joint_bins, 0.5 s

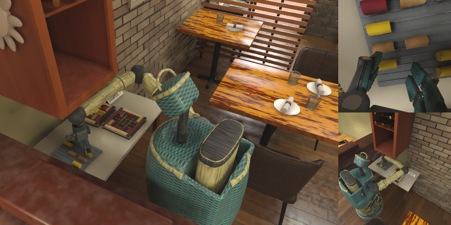R joints 101 18 89 111 -79 -89 25, 577 131 74, 0 0 -100, 93 -38 0, 59. Torso joints 407. Base. Camera -338 755 1202, 40 -66 -64, -83 -55 5

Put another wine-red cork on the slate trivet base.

124 87 133 104 123 126 67 136 129 128 128 128
